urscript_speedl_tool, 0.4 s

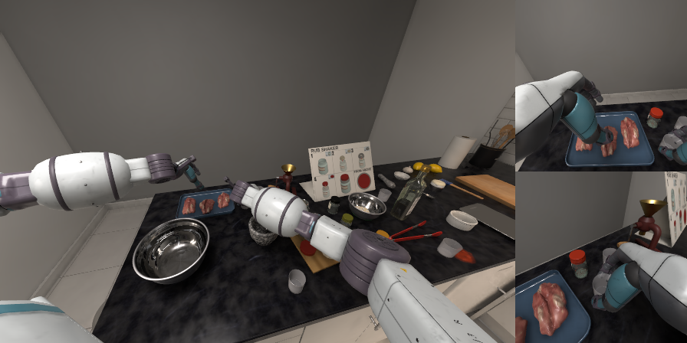R -69 599 709, -35 86 36, 70 0 71, 45, tips 21 25 154, 29 89 155, 6 92 155. L -276 441 665, 34 87 35, 46 17 -87, 73, tips 22 -11 154, 30 -105 155, 6 -104 155. Base. Camera 1555, 0 51 86, 100 0 0

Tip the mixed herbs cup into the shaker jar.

speedl(in_tool([-0.001, 0.000, 0.002, 0.00, 0.00, 0.00]), a=5) # right
rq_move(151) # right
set_thumb([0.000, -0.008, 0.000]) # right
set_index([0.000, 0.009, 0.000]) # right
set_middle([0.000, 0.010, 0.001]) # right
speedl(in_tool([0.000, 0.000, 0.000, 0.00, 0.00, 0.00]), a=5) # left
rq_move(98) # left
set_thumb([0.000, 0.000, 0.000]) # left
set_index([0.000, 0.000, 0.000]) # left
set_middle([0.000, 0.000, 0.000]) # left
set_base([0.000, 0.000, 0.000])
